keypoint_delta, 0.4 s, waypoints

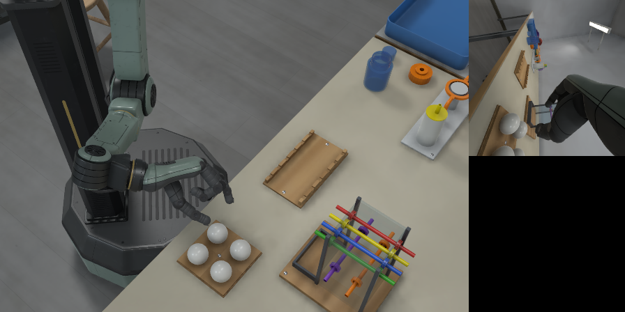R -47 1026 632, 64 63 -45, 74 -34 58, 27, tips 19 24 149, 20 88 150, 8 53 90, -13 48 80. Base. Camera 1903, -1 80 60, 100 1 0

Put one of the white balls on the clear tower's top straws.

R481551512487501489497501492t500500500i500500500m500500500r500500500 B500500500
